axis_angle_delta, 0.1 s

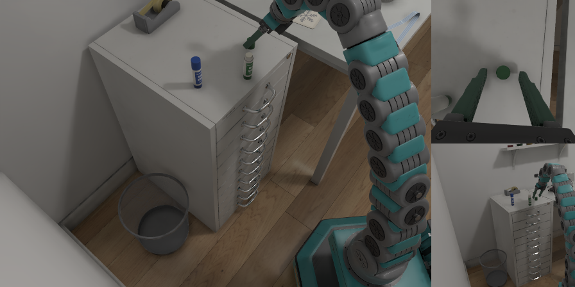R 375 -531 817, 38 -34 -86, -67 -74 -1, 53. Camera 539 278 1546, -3 -54 -84, -100 8 -2

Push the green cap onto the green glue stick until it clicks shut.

position: 0.5 -0.4 -1.2; rotation: -0.89 -0.46 0.04 1.2; gripper: 4.3
